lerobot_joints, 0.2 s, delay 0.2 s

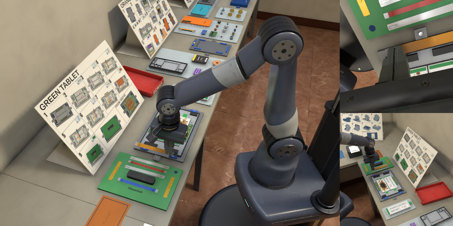R joints 11 19 101 0 60 -71, 417 -71 847, -1 0 -100, 86 -50 -1, 0. Torso joints 359. Camera 540 626 1673, -13 -72 -68, -98 18 0
{"j1.pos": 11.0, "j2.pos": 19.3, "j3.pos": 101.4, "j4.pos": -0.4, "j5.pos": 59.7, "j6.pos": -70.6, "grip.pos": 0, "t1.pos": 359.4}

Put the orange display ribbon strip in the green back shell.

{"j1.pos": -0.6, "j2.pos": 25.2, "j3.pos": 93.4, "j4.pos": 0.1, "j5.pos": 61.7, "j6.pos": -59.2, "grip.pos": 0, "t1.pos": 359.4}
